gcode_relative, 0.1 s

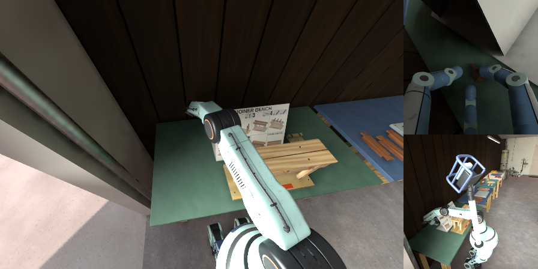R 611 -39 39, -8 -75 -65, 7 65 -76, 30, tips 0 -23 147, 20 12 147, -20 11 147. Base. Head -10 52. Camera 47 197 710, 61 -11 -79, -17 -99 0

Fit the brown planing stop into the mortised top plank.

G91 G1 X-0.1 Y-1.7 Z-3.6 A0.0 B0.0 C0.0 S30.2
